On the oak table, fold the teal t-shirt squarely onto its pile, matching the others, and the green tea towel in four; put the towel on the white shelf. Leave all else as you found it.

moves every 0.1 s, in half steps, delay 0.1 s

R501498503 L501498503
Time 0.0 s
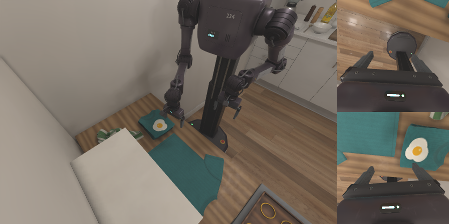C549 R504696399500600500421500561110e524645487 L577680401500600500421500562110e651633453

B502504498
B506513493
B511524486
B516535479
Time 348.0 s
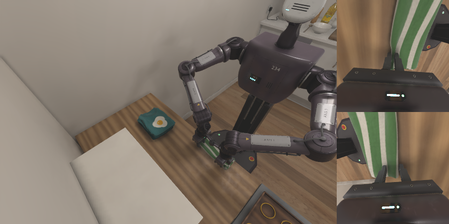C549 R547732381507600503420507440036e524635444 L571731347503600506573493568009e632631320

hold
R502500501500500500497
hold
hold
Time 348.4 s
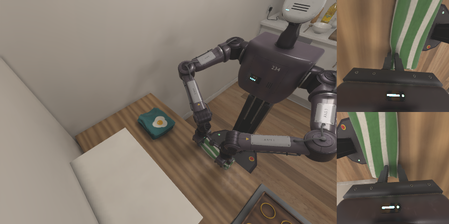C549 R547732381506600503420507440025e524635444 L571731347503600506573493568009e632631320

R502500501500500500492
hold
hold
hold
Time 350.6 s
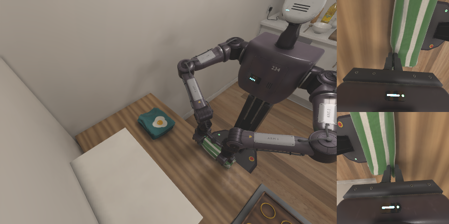C549 R545727379503600500424502436010e523632445 L572727347500600503575498567004e634629319

R491462495493498508500 L496462500493502508500
R492456493493500510500e494462499 L495456497491502509490
R492452493493500510500e493454501 L496452495491500509500
R492452493493500510500e495460502 L492452493493500510500
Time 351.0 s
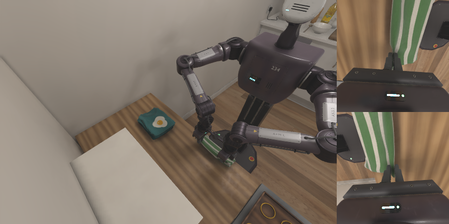C549 R543718377497600495425494434010e522626446 L571718346494600497575506565004e636625317

R495470497494500506500e496478503 L495470497494500506500
Re500498500 L500490500e495490502
hold
L500498500
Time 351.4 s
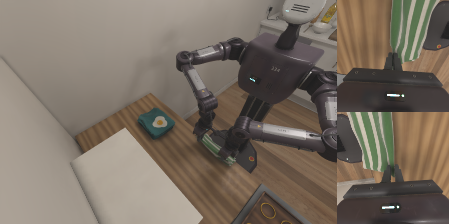C549 R542712376493599491425489435010e521621447 L569713346491599494575511565004e637622316

hold
hold
hold
hold
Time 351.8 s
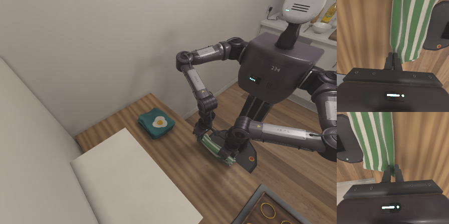C549 R542713376493599491425489435010e521621447 L570713346491599494575511565004e637621316

hold
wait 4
R497472496497500505500e498478499 L496474495495500504500
R490448493493500510500e498454499 L489448492493500510500e505464496
R489438492492500511500e499452506 L486438488492500511500e501452498
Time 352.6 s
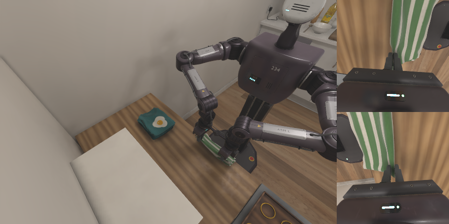C549 R542711376492599490425488435010e521619447 L569711345490599493575512565004e637620316

R488440489490500510500e502454501 L486440488490500510500e505458498
R484442487490500510500e503448504 L484440487489500512500e501460503
R481442485489500512500e503458506 L483442486489500512500e500450504
R479440484488500514500e503468506 L480442482488500514500e505454503
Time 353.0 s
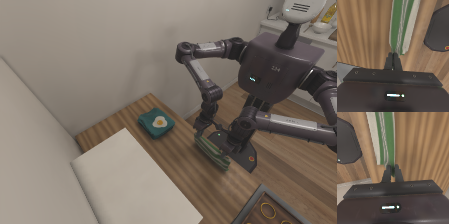C549 R538697373484597483427477436010e521608449 L565698342481597486573524564004e639610315

R478440481488500514500e503470506 L478440481488500514500e505468503
R477438479488500514500e508458502 L475438480488500514500e505474503
R474438477488500514500e510454503 L474438477488500514500e505462507
R472440476488500514500e509466505 L474440477488500514500e503454511
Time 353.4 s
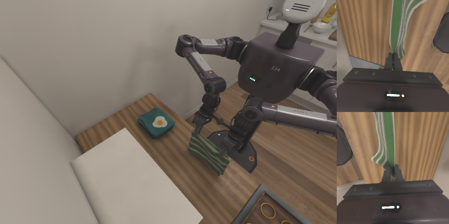C549 R533684369473593474430463439010e522599451 L560685338471593477570537561004e640601316

R472440476488500514500e507476504 L472440476488500514500e501462510
R469440477488500514500 L470442475488500514500
R469442474488500514500 L469442474488500514500
R468446471488500514500 L468444471488500514500
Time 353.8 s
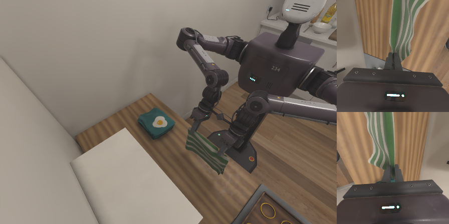C549 R526671363464587466435451443010e523592452 L553672332462587469566549557004e642593318

R468446471488500514500 L468446471485500515500
R468446471488500514500 L466446470487500516500
R466448470488500514500 L466446470488500514500
R465448468488500514500e507486495 L463448468488500514500e495486509
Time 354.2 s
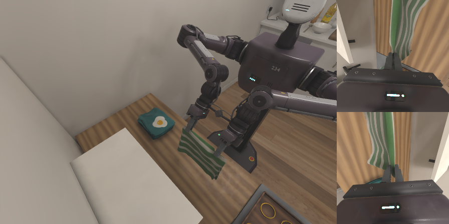C549 R518659356455579458440439448010e524589453 L546660325453579461560561552004e643589319

R462448466488500514500e508486493 L461450467488500514500
R459450466488500514500e505492491 L462450466488500514500
R460450465488500514500e500504491 L460450465488500514500e491506500
R458452464488500514500 L458452464487500516500
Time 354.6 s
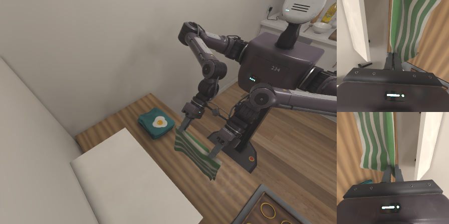C549 R509648349447570452447429454010e526586452 L537648317445570455553571546004e642586320

R460458465489500512500 L461456463488500514500
R476472480492500507500 L477472479493500510500
R496490495496500503500 L496490495
hold
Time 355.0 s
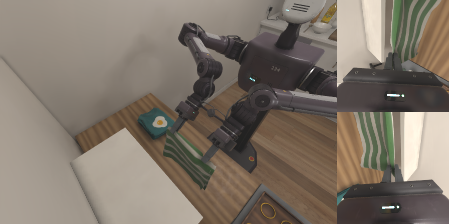C549 R501640341442562447453421459010e526587451 L528640310439561450546579540004e641587321

L503498504
hold
hold
hold
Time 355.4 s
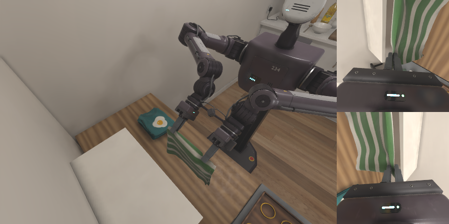C549 R501639341442561447454421460010e526587451 L528640310439561450546579540004e641587320

hold
L503498504
hold
hold
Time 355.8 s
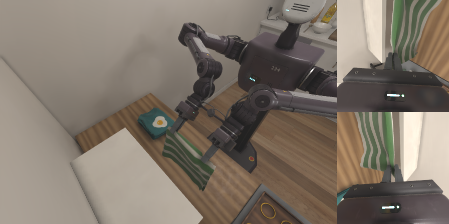C549 R501640341442561447454421460010e526587451 L528640310439561450546579540004e641587321

hold
hold
hold
hold
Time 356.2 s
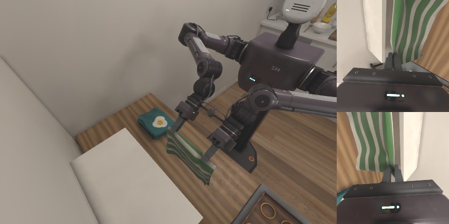C549 R501640341442561447454421460010e526587451 L528640310439561450546579540004e641587321

hold
hold
hold
hold
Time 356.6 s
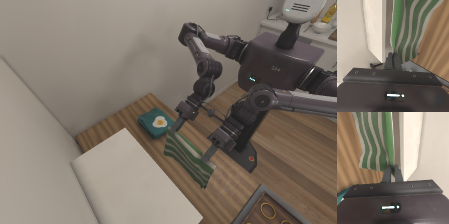C549 R501640341442561447454421460010e526587451 L528640310439561450546579540004e641587321

hold
hold
hold
hold
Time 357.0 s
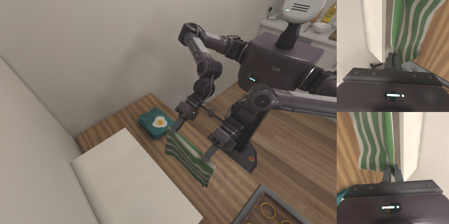C549 R501640341442561447454421460010e526587451 L528640310439561450546579540004e641587321

hold
hold
hold
hold
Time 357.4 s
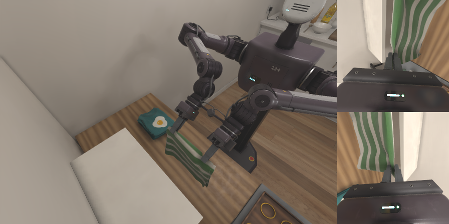C549 R501640341442561447454421460010e526587451 L528640310439561450546579540004e641587321

hold
hold
hold
hold
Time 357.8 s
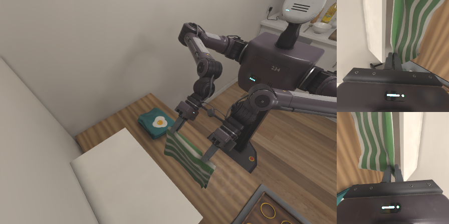C549 R501640341442561447454421460010e526587451 L528640310439561450546579540004e641587321

hold
hold
hold
hold
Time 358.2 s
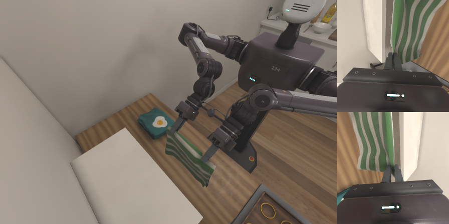C549 R501640341442561447454421460010e526587451 L528640310439561450546579540004e641587321

hold
hold
hold
hold
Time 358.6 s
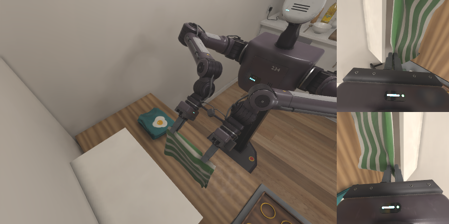C549 R501640341442561447454421460010e526587451 L528640310439561450546579540004e641587321

hold
hold
hold
R501494503 L504496502
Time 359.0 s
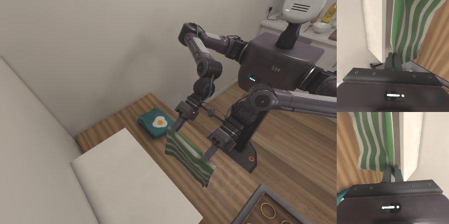C549 R501640341442561447454421460010e526587451 L528640310439561450546579540004e641587321

R501486503e500490496 L504488502e494488503
R504474502e501478494 L501476503e494476503
R504464502e501468494 L501464503e492468502
R504456502e501464494 L504454502e495464502
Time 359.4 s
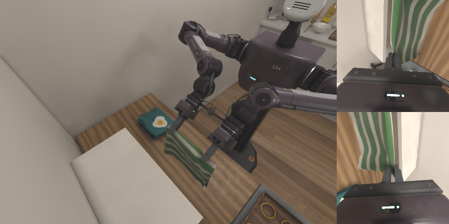C549 R501637341442561447454421460010e526584451 L528637310439561450546579540004e641584321

R504450502e500462496 L504448502e495462502
R504454502e500462496 L504454502e495462502
R501460503e500464496 L502460501e493464501
R501462503e500464496 L501460503e493466501
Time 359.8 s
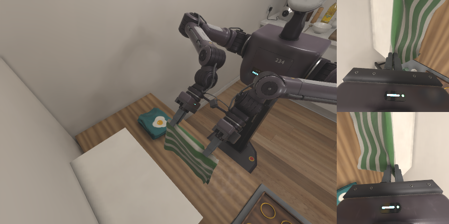C549 R501626341442561447454421460010e526575451 L528627310439561450546579540004e641575321

R501460503e500464496 L501458503e493464501
R504458502e500462496 L504458502e495462502
R504460502e501464494 L504460502e495464502
R504464502e499468493 L504462502e493468501
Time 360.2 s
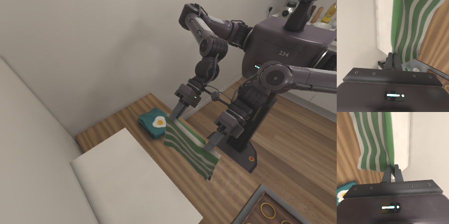C549 R501618341442561447454421460010e526566451 L528618310439561450546579540004e641566321

R503462504e498466495 L502462501e493466501
R501460503e500462496 L502460501e493464501
R502460501e501464494 L503460504e493464501
R504458502e501464494 L503458504e495464502
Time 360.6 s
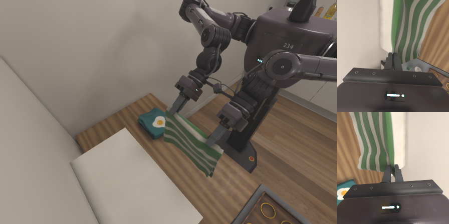C549 R501609341442561447454421460010e526557451 L528610310439561450546579540004e641558321

R503462504e500466496 L504460502e493466501
R503462504e498466495 L504462502e493466501
R504460502e499464493 L504460502e493464501
R502464501e499464493 L502464501e493464501
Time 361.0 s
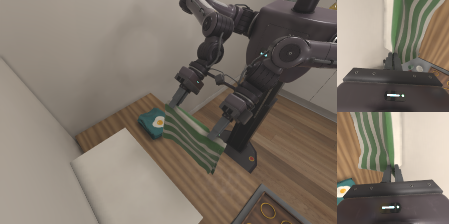C549 R501601341442561447454421460010e526549451 L528601310439561450546579540004e641549321

R502474501e499470493 L502474501e493470501
R503484504e498484495 L504484502e493484501
L503494504e493498501
R502496501 Le493504501
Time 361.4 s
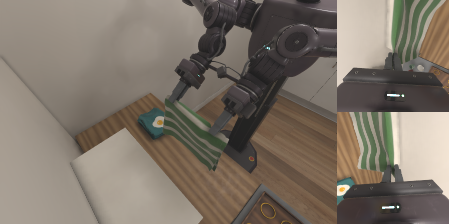C549 R501595341442561447454421459010e526542451 L528596310439561450546579540004e641542321

hold
hold
hold
hold
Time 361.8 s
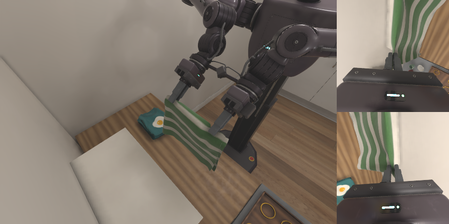C549 R501595341442561447454421460010e526542451 L528596310439561450546579540004e641542321

hold
hold
hold
B502500500
B506500500
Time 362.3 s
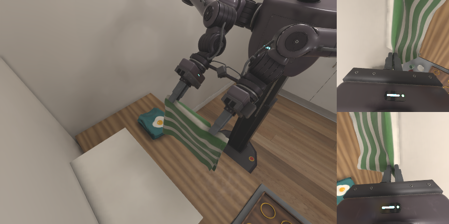C549 R501595341442561447454421460010e526542451 L528595310439561450546579540004e641542321

B513499500
B520499500
B527498500
B532498500
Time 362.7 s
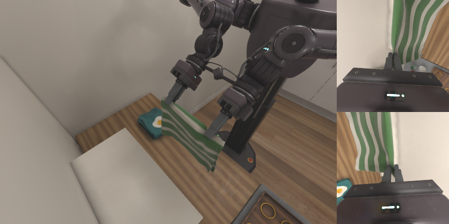C549 R497595338442561447454421460010e522542447 L524595307439561449546579540004e636542317

B536498500
B538498500
B540497500
B541497500
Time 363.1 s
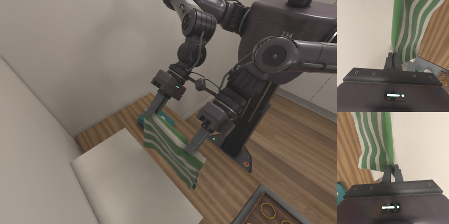C549 R483595327442562447454421459010e509542438 L510596296439561450546579540004e624542308

B541497500
B539498500
B537498500
B533498500
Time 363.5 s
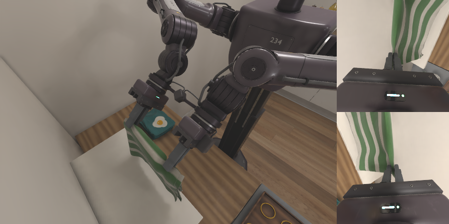C549 R468595316442561447454421460010e495542427 L495596285439561450546579540004e610542297

B529498500
B523498500
B517499500
B510500500
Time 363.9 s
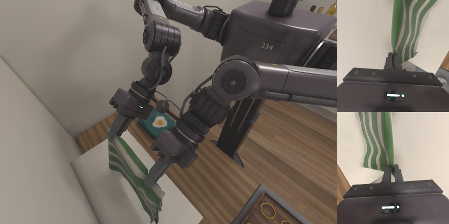C549 R459595308442562447454421460010e484542419 L486596277439561450546579540004e600542288

hold
hold
hold
hold
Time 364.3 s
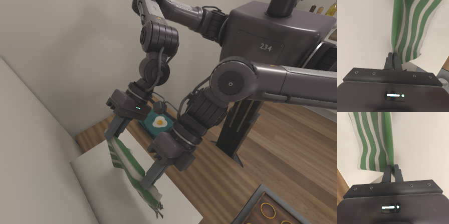C549 R458595308442561447454421460010e483542417 L485595277439561450546579540004e598542287

hold
hold
L500500500
hold
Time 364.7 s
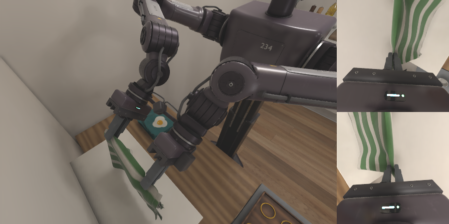C549 R458595307442561447454421460010e483542417 L485596276439561450546579540004e598542287

hold
hold
hold
hold
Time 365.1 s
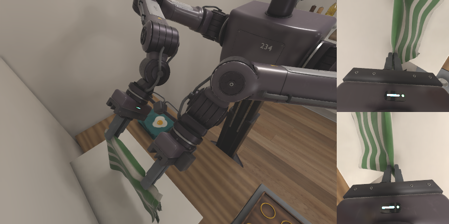C549 R458595307442561447454421460010e483542417 L485595277439561450546579540004e598542287

hold
R502500501
hold
hold
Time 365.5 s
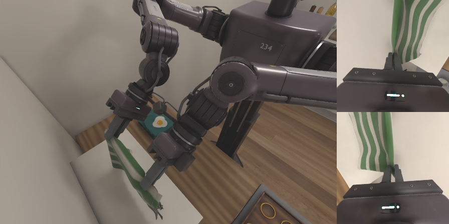C549 R458595307442561447454421460010e483542417 L485596276439561450546579540004e598542287

hold
hold
hold
hold
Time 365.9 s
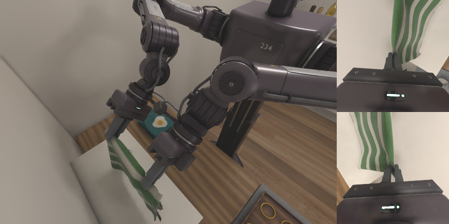C549 R458595307442561447454421460010e483542417 L485595276439561450546579540004e598542287

hold
hold
hold
hold
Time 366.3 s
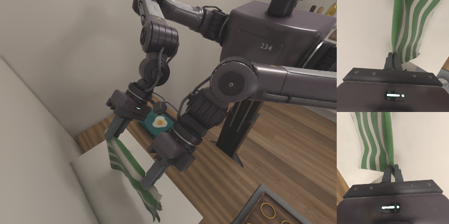C549 R458595307442561447454421460010e483542417 L485595276439561450546579540004e598542287

hold
hold
hold
hold
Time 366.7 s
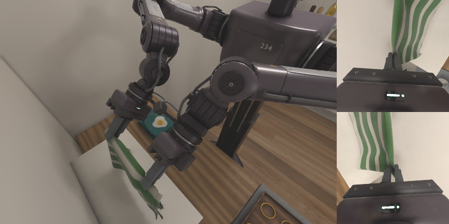C549 R458595307442561447454421460010e483542417 L485595276439561450546579540004e598542287

hold
hold
hold
hold
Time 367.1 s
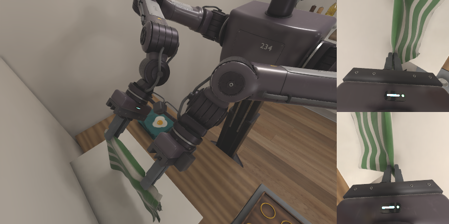C549 R458595307442561447454421460010e483542417 L485595276439561450546579540004e598542287

hold
hold
hold
hold
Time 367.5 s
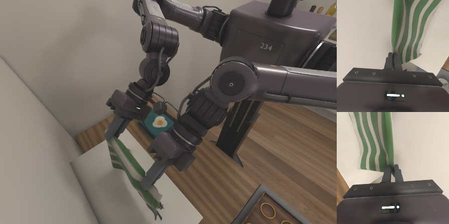C549 R458595307442561447454421460010e483542417 L485595276439561450546579540004e598542287

hold
hold
hold
hold
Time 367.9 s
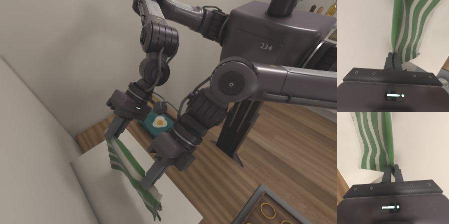C549 R458595307442561447454421460010e483542417 L485595276439561450546579540004e598542287

hold
hold
hold
R528500529 L528500529500500500500
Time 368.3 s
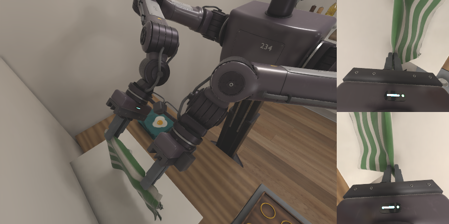C549 R458595307442561447454421460010e483542417 L485595276439561450546579540004e598542287

R552502555501500498500 L551502553501500498500
R559502564 L558500561501500498500
R556504560503500499500e500492521 L556502560501500498500e508490502
R549508552504502497500e501490514 L549508552e504488505
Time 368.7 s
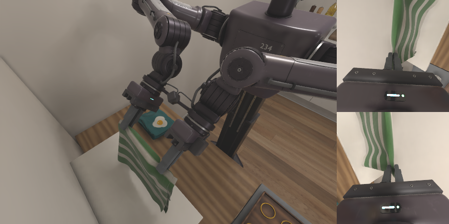C549 R468596318442562447453421459010e482542423 L495596287439562450547579541004e601541286

R542512543e505488512 L541510542502500496500e501482507
R535514537504500497500e503488511 L534512534e500474513
R529514534504500497500e501496510 L532514533502500496500e499468518
R528518533e499502506 L529518534e497472519
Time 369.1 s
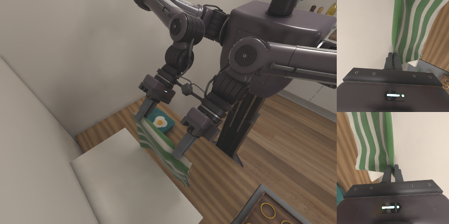C549 R476598327443564448452423458010e482538426 L504599296440564451548577541004e603536288

R527522530501500498500 L526522532502500496500e492486511
R523530528502500496500 L523528528
R519536524 L519536524502500496500
R515540515504500497500 L514540517
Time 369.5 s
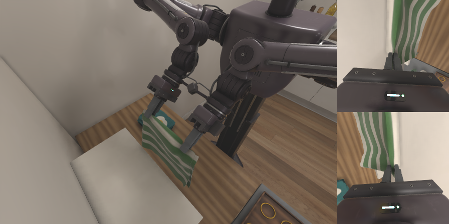C549 R482605334444566449450424457010e482539428 L509604302442565452550576543004e601533290

R510540510 L509540509503500499500
R504538502501500498500 L504540502503500499500
R499540497502500496500 L499538497501500498500
R492540493 L492538493501500498500
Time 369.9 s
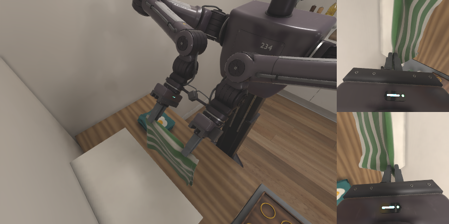C549 R483614335445567450449426456010e480543426 L510614303443567453551574544004e598536290

R488540489503500499500 L488540489502500496500
R484538487503500499500e495518488 L485538485
R482532483502500496500e496518491 L482534483503500499500
R481528481502500496500e495520493 L480530482504500497500
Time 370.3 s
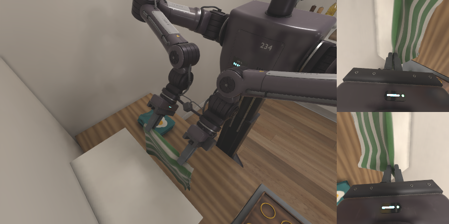C549 R479623332446569452448428454010e479547424 L506623300444569454552572545004e595541288

R477526479502500496500e497518489 L477526479
R472524476502500496500e498516487 L473524474503500499500
R470522472502500496500e499516486 L470522472504500497500
R467522469502500496500e499516486 L466520470504500497500
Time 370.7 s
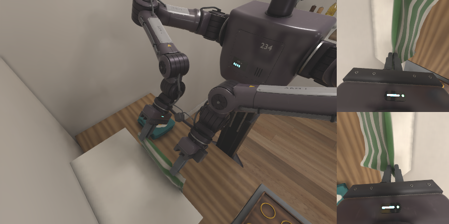C549 R473629326448572453446430453010e478551422 L500629295446571455554570547004e593546287

R465518468502500496500e501514478 L464518469502500496500
R464516469504500497500 L464516469502500496500
R466514470504498497500 L466514470504500497500
R470512472502498496500 L470512472504500497500
